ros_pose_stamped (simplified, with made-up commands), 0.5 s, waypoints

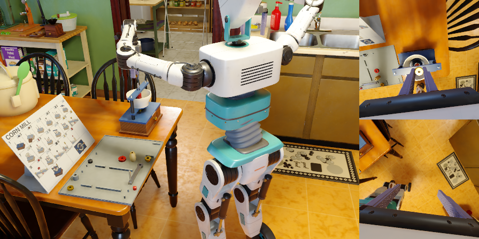R 364 -355 1215, 0 0 -100, 0 -100 0, 128. L 574 266 1058, 0 1 -100, 69 -72 -1, 26. Base. Camera -1022 916 1732, 76 -43 -49, -51 -86 -3
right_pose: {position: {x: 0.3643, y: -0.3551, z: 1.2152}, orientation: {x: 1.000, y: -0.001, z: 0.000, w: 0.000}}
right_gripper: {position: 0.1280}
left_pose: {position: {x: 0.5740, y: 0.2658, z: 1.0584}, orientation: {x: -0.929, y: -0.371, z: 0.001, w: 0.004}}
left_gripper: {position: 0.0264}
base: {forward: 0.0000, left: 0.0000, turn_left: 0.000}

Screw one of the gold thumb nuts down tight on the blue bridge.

right_pose: {position: {x: 0.3642, y: -0.3551, z: 1.2151}, orientation: {x: 1.000, y: 0.000, z: 0.000, w: 0.000}}
left_pose: {position: {x: 0.6168, y: 0.1894, z: 1.0649}, orientation: {x: -0.863, y: -0.506, z: -0.002, w: 0.001}}
left_gripper: {position: 0.0000}
base: {forward: 0.0002, left: 0.0000, turn_left: 0.000}
